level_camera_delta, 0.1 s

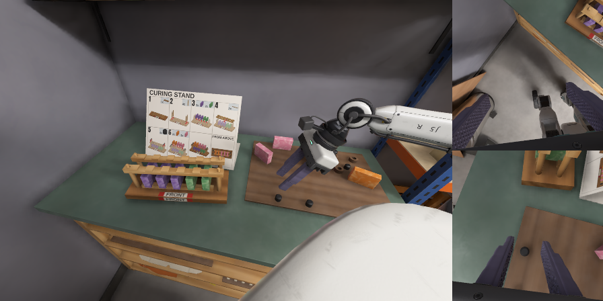R 178 414 355, -41 91 5, 10 0 99, 46. L -415 126 121, 0 100 0, 81 0 59, 128. Base. Head -36 40. Camera 531, 0 64 77, 100 0 0

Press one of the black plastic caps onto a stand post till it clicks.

R508518499500500501500 L499500500500500500500 B500500500
